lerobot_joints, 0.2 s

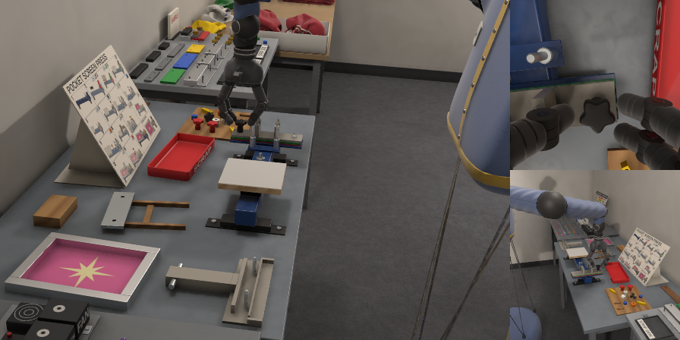R joints 95 63 -108 109 -76 -3 147, 675 -445 126, 0 0 -100, 98 -19 0, 37, tips 0 -30 177, 15 29 178, -15 29 178. Torso joints 773. Base. Camera 476 1348 801, 8 -90 -42, -99 -11 5
{"j1.pos": 94.9, "j2.pos": 62.5, "j3.pos": -108.0, "j4.pos": 109.1, "j5.pos": -76.1, "j6.pos": -2.7, "j7.pos": 147.1, "grip.pos": 24, "thumb_x.pos": 0.0, "thumb_y.pos": -30.1, "thumb_z.pos": 176.6, "index_x.pos": 15.2, "index_y.pos": 29.1, "index_z.pos": 177.8, "middle_x.pos": -15.2, "middle_y.pos": 29.1, "middle_z.pos": 178.4, "t1.pos": 772.7, "forward.pos": 0.0, "left.pos": 0.0, "turn_left.pos": 0.0}

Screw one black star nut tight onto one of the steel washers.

{"j1.pos": 96.7, "j2.pos": 62.2, "j3.pos": -110.1, "j4.pos": 109.4, "j5.pos": -75.7, "j6.pos": -2.3, "j7.pos": 122.5, "grip.pos": 24, "thumb_x.pos": 0.0, "thumb_y.pos": -30.0, "thumb_z.pos": 176.6, "index_x.pos": 15.2, "index_y.pos": 28.9, "index_z.pos": 177.7, "middle_x.pos": -15.2, "middle_y.pos": 29.6, "middle_z.pos": 178.3, "t1.pos": 770.7, "forward.pos": 0.0, "left.pos": 0.0, "turn_left.pos": 0.0}
